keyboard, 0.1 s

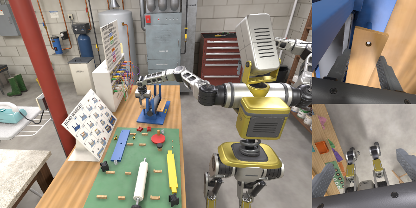R 577 472 1169, 0 100 0, 100 0 -10, 110. L -113 734 1266, 5 98 21, -98 1 22, 47. Base. Camera 833, -2 50 86, 100 4 0

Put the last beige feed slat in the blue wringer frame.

L> f3 x11
